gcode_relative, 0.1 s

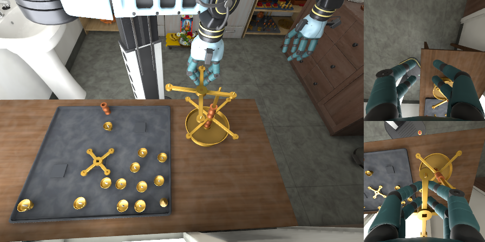R 448 -22 320, 1 -2 -100, 58 81 -1, 5, tips 18 -9 130, 19 12 131, -19 11 131, -19 -10 130. L 503 380 299, 0 0 -100, 88 -47 0, 32, tips 19 24 131, 19 -24 131, -19 -24 131, -19 24 131. Base. Camera 730 -297 686, -42 32 -85, 54 84 5

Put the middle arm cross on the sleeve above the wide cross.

T1 G91 G1 X1.3 Y13.9 Z-0.9 A-0.1 B-0.2 C0.3 S0.0
T2 G91 G1 X0.0 Y0.0 Z0.0 A0.0 B0.0 C0.0 S32.1
